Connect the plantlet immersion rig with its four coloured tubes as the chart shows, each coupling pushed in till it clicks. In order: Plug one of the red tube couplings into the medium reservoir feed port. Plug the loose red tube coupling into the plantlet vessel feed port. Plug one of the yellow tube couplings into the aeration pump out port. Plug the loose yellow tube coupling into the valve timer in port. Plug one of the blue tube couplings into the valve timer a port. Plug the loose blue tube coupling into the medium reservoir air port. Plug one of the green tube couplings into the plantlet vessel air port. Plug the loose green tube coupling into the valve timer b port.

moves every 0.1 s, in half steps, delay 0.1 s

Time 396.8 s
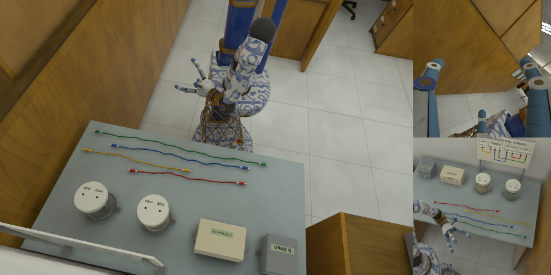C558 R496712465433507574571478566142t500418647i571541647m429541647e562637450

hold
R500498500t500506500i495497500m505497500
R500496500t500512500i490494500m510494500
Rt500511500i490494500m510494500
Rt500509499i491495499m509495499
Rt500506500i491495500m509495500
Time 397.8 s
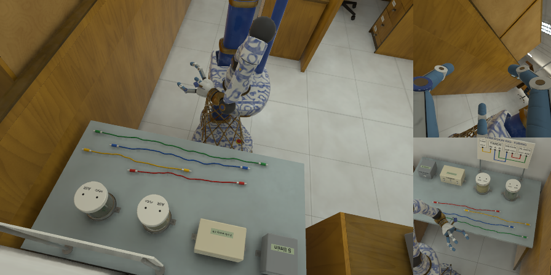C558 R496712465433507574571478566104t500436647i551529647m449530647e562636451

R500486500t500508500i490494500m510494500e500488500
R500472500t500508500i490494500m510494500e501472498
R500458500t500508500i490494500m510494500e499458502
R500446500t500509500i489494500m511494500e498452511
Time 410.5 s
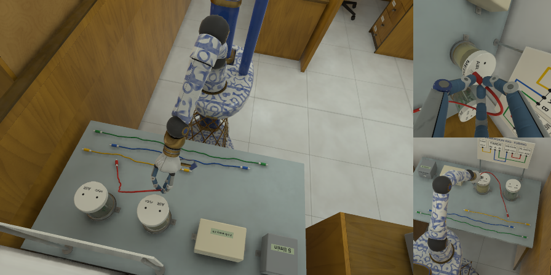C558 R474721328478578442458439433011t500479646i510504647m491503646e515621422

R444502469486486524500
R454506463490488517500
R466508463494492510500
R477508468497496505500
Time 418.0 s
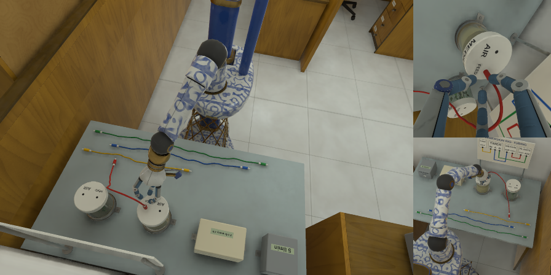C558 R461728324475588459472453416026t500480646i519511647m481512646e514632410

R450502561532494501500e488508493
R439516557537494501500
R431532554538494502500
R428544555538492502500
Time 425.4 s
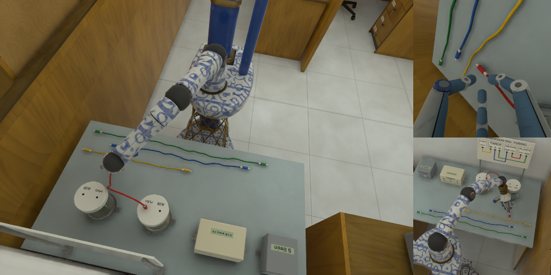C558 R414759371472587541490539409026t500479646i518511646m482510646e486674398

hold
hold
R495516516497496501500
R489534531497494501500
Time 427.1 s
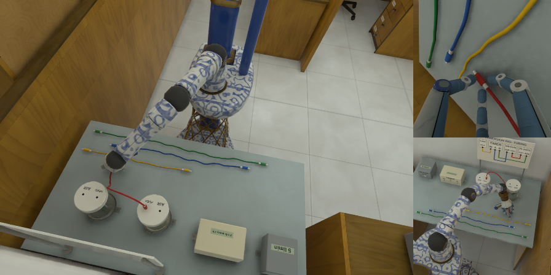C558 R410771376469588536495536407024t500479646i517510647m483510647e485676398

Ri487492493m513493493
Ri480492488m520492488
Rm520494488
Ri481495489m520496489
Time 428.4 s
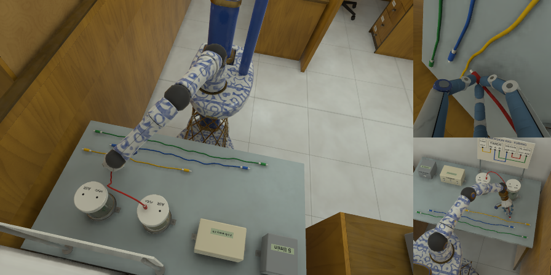C558 R410768376469588536495537407009t500479646i509499644m491499644e486674398

R501466487
R501480494
hold
hold
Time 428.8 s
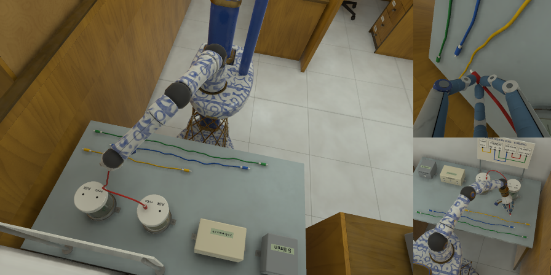C558 R410761373469588537495537407009t500479646i509499644m491499644e486672399

hold
R500494496496500500500
R502486489491502499500
R503476483483506501500
R505468475476508502500
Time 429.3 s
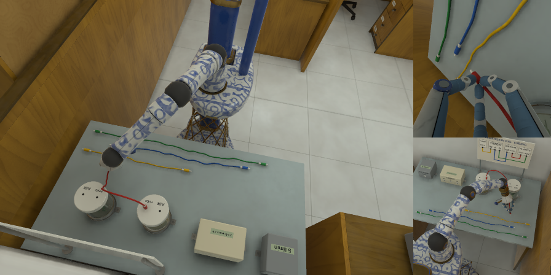C558 R410759371469589533494533406009t500479646i509499644m491499644e486668399

R508454467468510502500
R508448463466512503500
R506444462464512502500
R507442460464512502500
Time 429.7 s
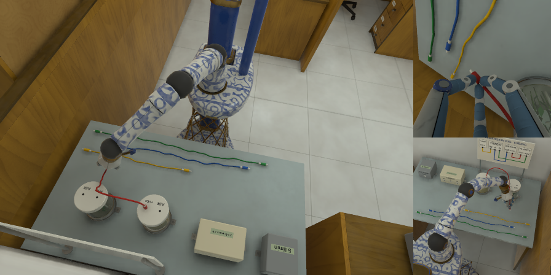C558 R412750364469594515485511402009t500479646i509499644m491499644e489656403

R509440461462512501500
R509442461462512501500
R507442460462514501500e517452522
R507444460464512502500e518458520
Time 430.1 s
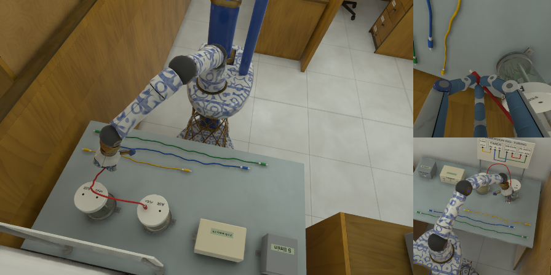C558 R414737355468595492476484404009t500479646i509499644m491499644e492644408

R510448459463512504500e515458523
R509454461463512504500
R509460461464512502500
R507464460464512502500
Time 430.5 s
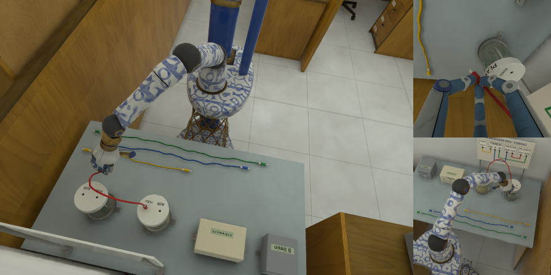C558 R415727345465589471468459414009t500479646i509499644m491499644e494636412

R507472460461512503500
R507480460463512504500
R502490457467510501500
R497498454471508501500
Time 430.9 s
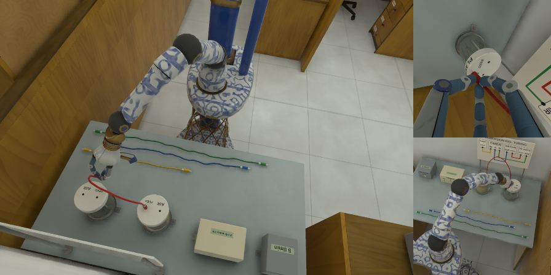C558 R417721336459578452462438431009t500479646i509499644m491499644e493633416

R487504455478508501500
R485508459486506501500
R484508467
R485508477
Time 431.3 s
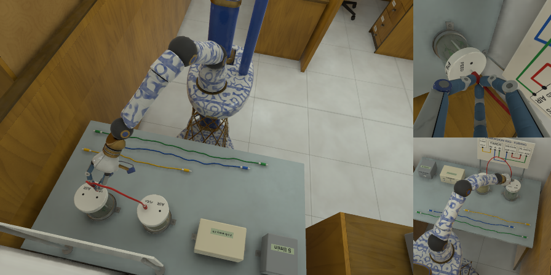C558 R414722327457571445459430442009t500479646i509499644m491499644e489638413

R493504489499498502500
hold
R500500500
hold
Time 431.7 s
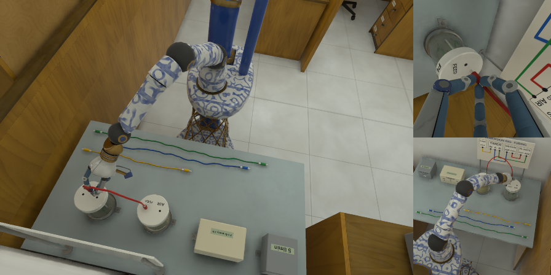C558 R413723325456570444460429442009t500479646i509499644m491499644e488640413

hold
hold
R501506503497500501500
R501512503
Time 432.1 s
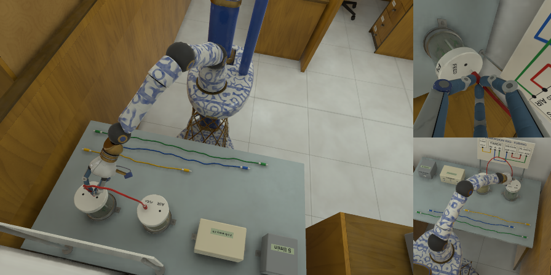C558 R413723325456570444460429442009t500479646i509499644m491499644e488640413

R499516502497500501500
R502516501497500501500
R501514503
R499512502
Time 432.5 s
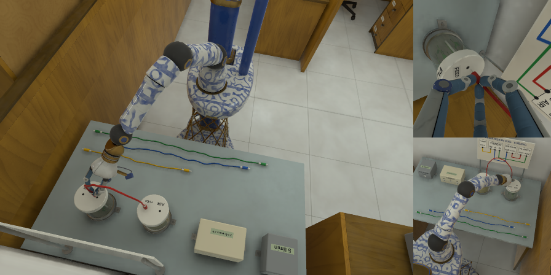C558 R413727325456569442460427444009t500479646i509499644m491499644e485640414

R498512499
R497510498
R497510501
R501514503
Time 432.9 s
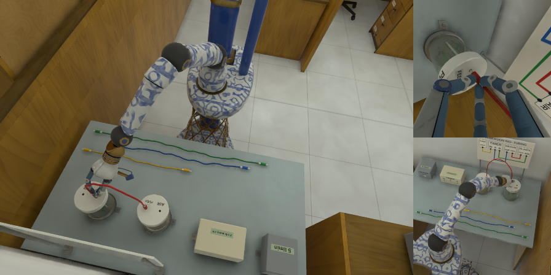C558 R412729325456569442460427444009t500479646i509499644m491499644e484641414

R502518504
R503520502
hold
hold
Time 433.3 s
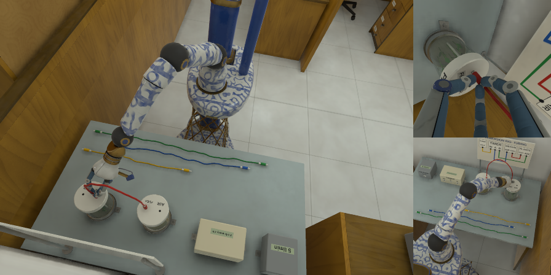C558 R413730325456568442460427445009t500479646i509501645m491500645e483642414

hold
R503514499
R504516500504500498500
R503514499511500493500
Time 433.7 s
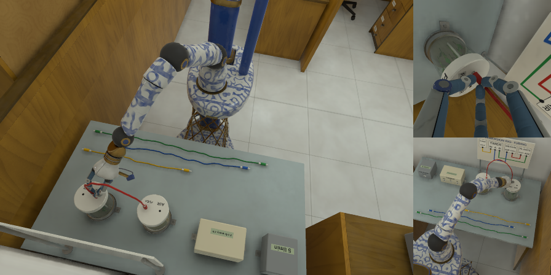C558 R413731325455568442460427445009t500479646i508502645m491501645e483642414

R502512497518500485500
R501510494522500483500
R502508497525500482500
R502508497525500482500
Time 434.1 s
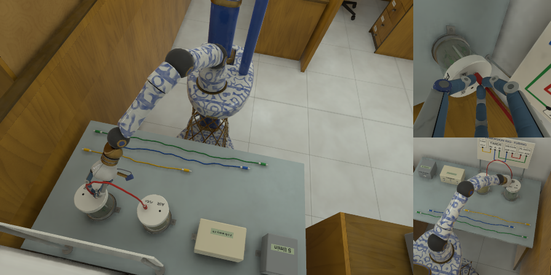C558 R413731325461576449455435438010t500479646i509503645m491503645e488645409

R502510497524502484500
R503516499m520493488
R503522502508500495500
R504528505
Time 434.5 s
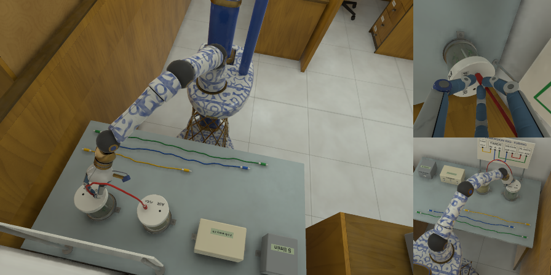C558 R413731325468586460449449431011t500479646i509504645m491504646e488652405

R505532503
R503532502
R505534503
R503534502
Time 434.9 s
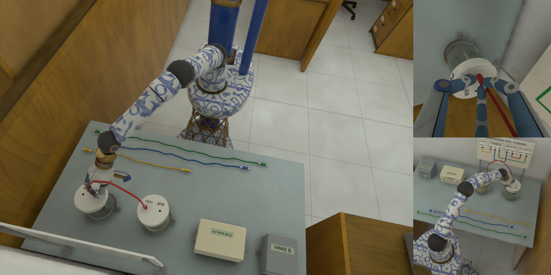C558 R413732326468586460450449431012t500479646i508506645m490505646e488652405

hold
hold
hold
hold
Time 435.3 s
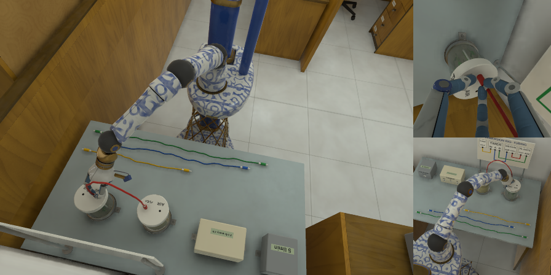C558 R413733326468585459450448431013t500479646i508507646m490507646e488652405

R501522498
R499514495
R497506493
R499500495
R499498497
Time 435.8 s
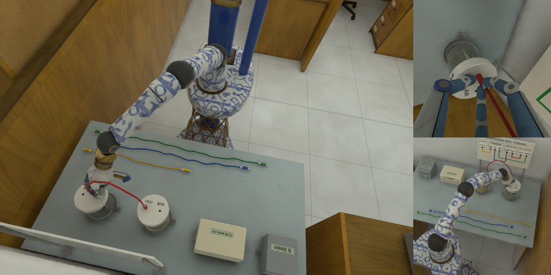C558 R413732325469586461449450430011t500479646i508503645m490503645e488653404

R501498498
hold
R502498501
hold
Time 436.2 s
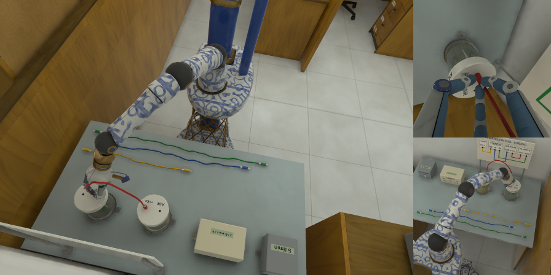C558 R412732325469587461449450430010t500479646i509501645m490501645e487653404

hold
Ri511511502m490510501
R503498502i513513502m488512501
R508492510i514514502m487513501
R515488518i507505501m494507501
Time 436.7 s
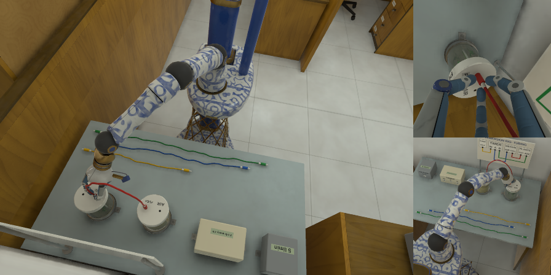C558 R413731326469587461449450430027t500479646i519512647m481511646e488652405

R526484531500502496500i500499500m500501501
R537486540502506492500i497497500m503498500
R545492545505510487500i497497500e533460510
R551500544510514480500m502498500
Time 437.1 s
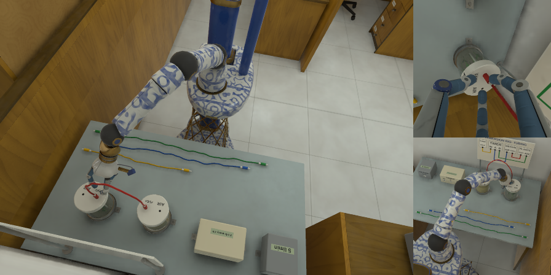C558 R420729333472589463444454431027t500479646i519511647m481511646e494642408

R552514538511518474500
R551524532511522469500
R550530530512524468500
R552530531512524468500
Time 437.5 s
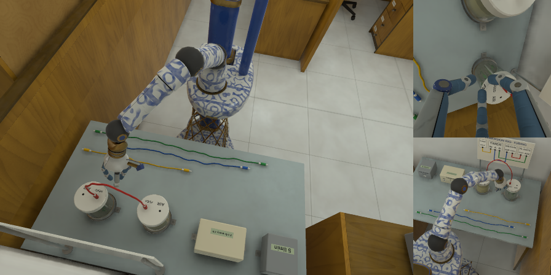C558 R432733341486595474427472438025t500479646i518510647m482510647e496641408

R550530530511522469500
R550530530511522469500
R549530531511522469500
R549530531512522468500
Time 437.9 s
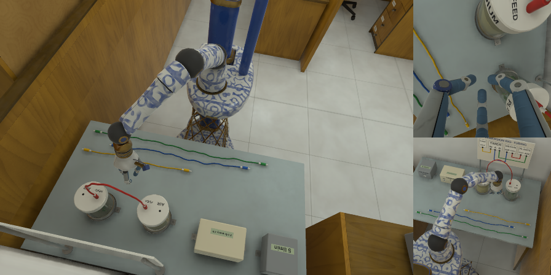C558 R442738347501598481415491448025t500479646i518510647m482510647e496641408

R549530531512520468500
R550532530512522468500
R550530530511522469500
R549530531511522469500
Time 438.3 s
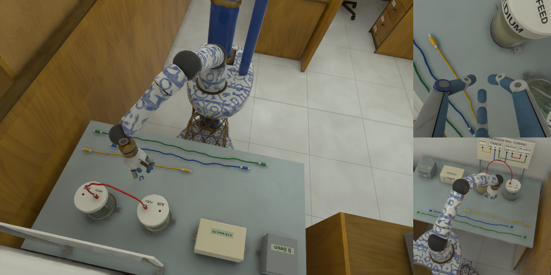C558 R454745354523597488408518465025t500479646i518510647m482510647e494644407

R549532531511522469500
R549532531510522467500
R549532531510522467500
R549530531511522469500
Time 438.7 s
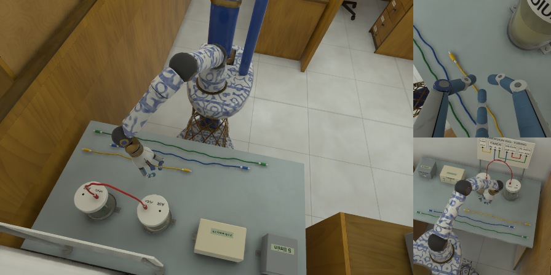C558 R465751361543590491411541482025t500479646i518510647m482510647e490646407

R549532531511522469500
R551532532511522469500
R549532531511522469500
R549532531510520471500e482526494
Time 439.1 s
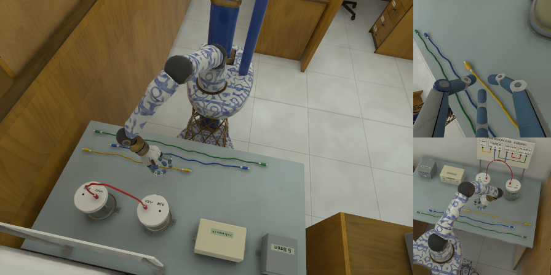C558 R476758367560579489420560500025t500479646i518510647m482510647e486650407

R540534526508518475500
R533532522508514479500
R521526515505510487500
R512520507502506492500
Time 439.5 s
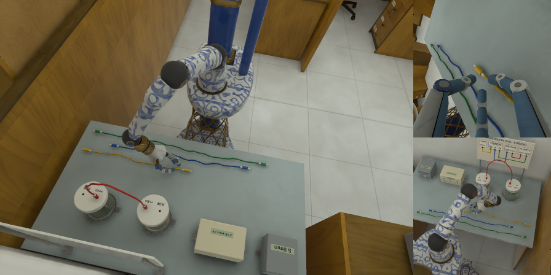C558 R484764372570570487431571512025t500479646i518510647m482510647e483655406

R505510503
hold
R500500500
hold
R503502499
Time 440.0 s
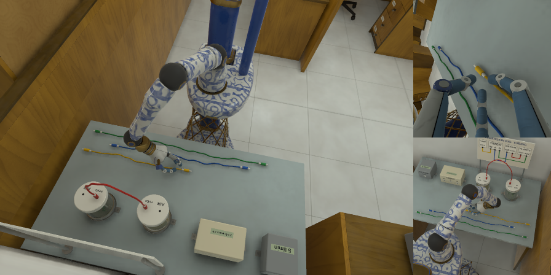C558 R484765372571569486432572513025t500479646i518510647m482510647e482656406

R515506498501502498500
R531510495
R539514493499502497500
R538514495499502497500
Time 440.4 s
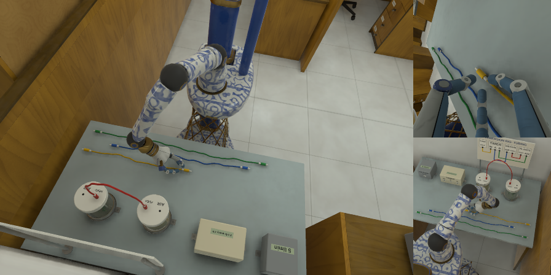C558 R489767372571569486433573514025t500479646i518510647m482510647e483656405

R523516497
R510516499
R501516498
R500516500
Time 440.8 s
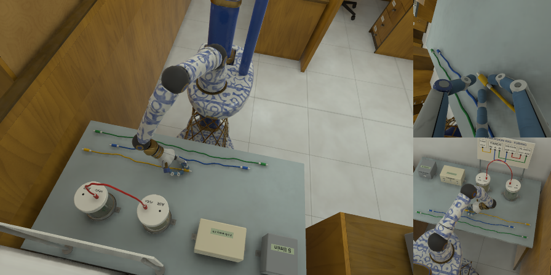C558 R493770371572568485434573514025t500479646i518510647m482510647e484658404

R499514502
R499512502
R500510500
Ri500504501m499505501
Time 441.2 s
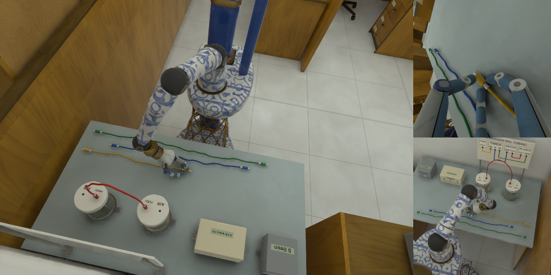C558 R492772371572568485434573514023t500479646i518506646m483506645e483660404

Ri500505501m499506502
Ri500506501m499507502
Ri489498501m511498500
Ri479493493m520493493
Ri481494493m519494493
Ri489499496m512498496
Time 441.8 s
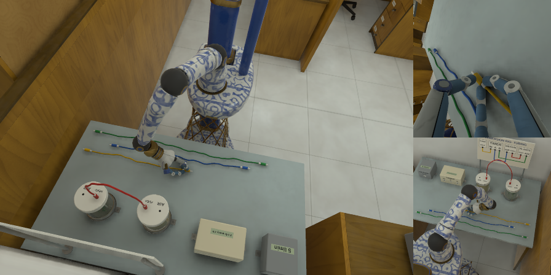C558 R493773371572568485433573514011t500479646i510502645m491502645e483660404

Ri490502497
hold
hold
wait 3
R500494500
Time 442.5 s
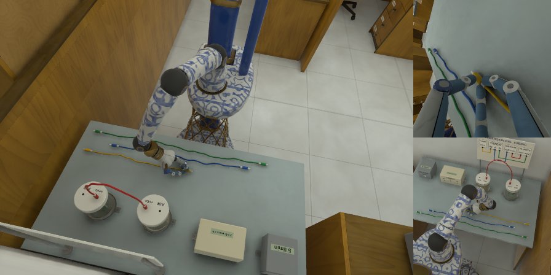C558 R493773371572568485433573514011t500479646i510502646m491502645e483660404

R501486498
R505470496
R510460494
R511460493
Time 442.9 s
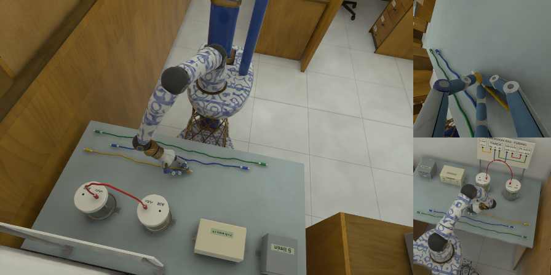C558 R493769370572568485433573514011t500479646i510503646m491503646e485656405

R511466493
R508480495
hold
hold
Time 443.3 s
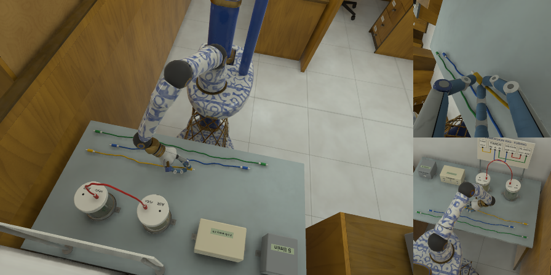C558 R495763369571568485433573514011t500479646i510503647m491503646e487652405

hold
R509500496500506500500
R522500490500510500500
R540498480500518500500e526484495
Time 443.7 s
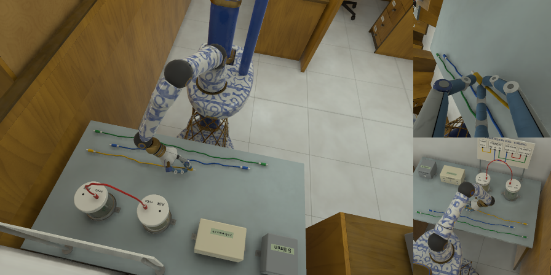C558 R497763368571568482434573517011t500479646i510503647m491503646e488651406

R558498469500524500500e534478494
R574498462502530501500
R586498458502536501500
R589498455500538500500
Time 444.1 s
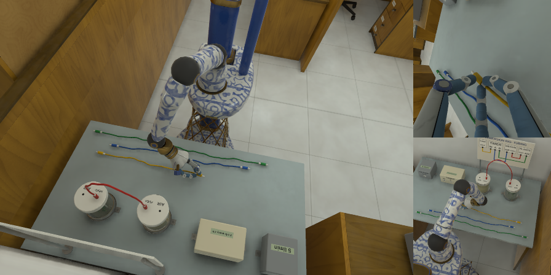C558 R512763360566569469439573531011t500479646i510503647m491503646e495646405

R591498456499538502500
R589498455499538502500
R592496455502540501500e560482496
R592496455502540501500e570486492
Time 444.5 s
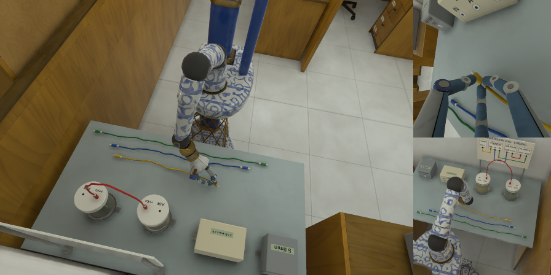C558 R528763352556570455447572545011t500479646i510503647m491503646e502642405

R592496455500538500500e580490491
R593496453500538500500
R590496454499538502500
R593496453499538502500
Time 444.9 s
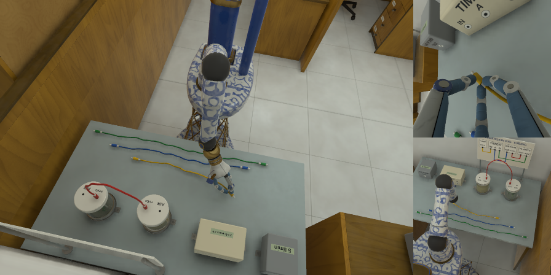C558 R548763341539571441463570561011t500479646i510503647m491503646e523640403

R592496455499538502500e633508511
R586498458500536500500e665516528
R582496460500532500500e699532553
R586492458499532502500e701552573
